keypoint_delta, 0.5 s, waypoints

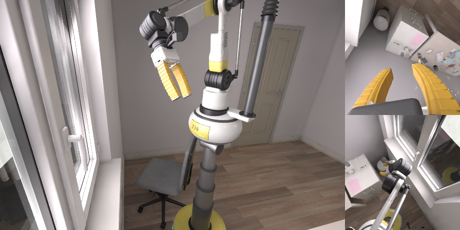R 38 153 551, 41 81 -41, 60 10 80, 46. Camera 1685, 2 37 93, 100 -4 0

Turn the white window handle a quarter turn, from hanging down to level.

R395533423441534541393544553
